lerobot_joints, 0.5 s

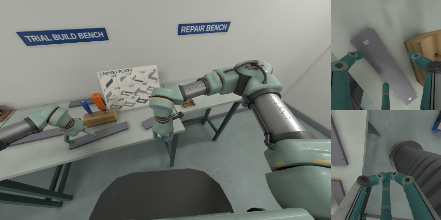R joints 97 16 -102 117 -117 93 77, 382 -13 150, 0 0 -100, -100 6 0, 0, tips 0 -7 146, 7 4 147, -6 5 147. L joints 68 69 -82 102 -140 84 33, 494 450 63, 26 12 -96, 91 32 28, 109, tips 0 63 147, 54 -31 147, -54 -32 147. Torso joints 444. Base. Camera 106 -3 622, 70 -5 -71, -7 -100 0
{"right_j1.pos": 96.9, "right_j2.pos": 15.8, "right_j3.pos": -102.3, "right_j4.pos": 117.4, "right_j5.pos": -117.0, "right_j6.pos": 92.9, "right_j7.pos": 76.5, "right_grip.pos": 0, "right_thumb_x.pos": 0.0, "right_thumb_y.pos": -6.8, "right_thumb_z.pos": 146.4, "right_index_x.pos": 6.5, "right_index_y.pos": 4.5, "right_index_z.pos": 146.6, "right_middle_x.pos": -6.5, "right_middle_y.pos": 4.7, "right_middle_z.pos": 147.1, "left_j1.pos": 67.5, "left_j2.pos": 69.0, "left_j3.pos": -82.3, "left_j4.pos": 102.3, "left_j5.pos": -139.7, "left_j6.pos": 83.5, "left_j7.pos": 33.1, "left_grip.pos": 77, "left_thumb_x.pos": 0.0, "left_thumb_y.pos": 62.8, "left_thumb_z.pos": 146.6, "left_index_x.pos": 54.3, "left_index_y.pos": -31.4, "left_index_z.pos": 147.0, "left_middle_x.pos": -53.9, "left_middle_y.pos": -31.6, "left_middle_z.pos": 146.8, "t1.pos": 444.1, "forward.pos": 0.0, "left.pos": 0.0, "turn_left.pos": 0.0}

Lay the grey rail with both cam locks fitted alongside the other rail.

{"right_j1.pos": 97.0, "right_j2.pos": 15.7, "right_j3.pos": -102.2, "right_j4.pos": 117.5, "right_j5.pos": -117.1, "right_j6.pos": 93.0, "right_j7.pos": 76.8, "right_grip.pos": 0, "right_thumb_x.pos": 0.0, "right_thumb_y.pos": -3.6, "right_thumb_z.pos": 145.2, "right_index_x.pos": 0.6, "right_index_y.pos": 2.6, "right_index_z.pos": 143.7, "right_middle_x.pos": -1.5, "right_middle_y.pos": 2.4, "right_middle_z.pos": 144.7, "left_j1.pos": 73.1, "left_j2.pos": 56.6, "left_j3.pos": -83.4, "left_j4.pos": 91.3, "left_j5.pos": -130.4, "left_j6.pos": 99.0, "left_j7.pos": 26.7, "left_grip.pos": 77, "left_thumb_x.pos": 0.0, "left_thumb_y.pos": 63.0, "left_thumb_z.pos": 146.6, "left_index_x.pos": 54.6, "left_index_y.pos": -31.5, "left_index_z.pos": 147.0, "left_middle_x.pos": -53.5, "left_middle_y.pos": -31.3, "left_middle_z.pos": 146.7, "t1.pos": 444.2, "forward.pos": -0.1, "left.pos": 0.0, "turn_left.pos": 0.0}
